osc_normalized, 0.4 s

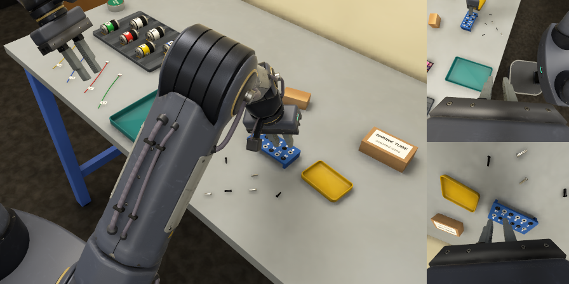R 603 -211 59, 38 -18 -91, -23 93 -28, 22. L 420 169 214, 2 -54 -84, -100 -3 0, 22. Camera -38 -455 740, 58 39 -71, 56 -83 -1

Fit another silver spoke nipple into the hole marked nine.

[-0.057, 0.010, 0.046, -0.301, 0.105, 0.342, 0.61, 0.000, 0.000, 0.000, 0.000, 0.000, 0.000, 0.61]
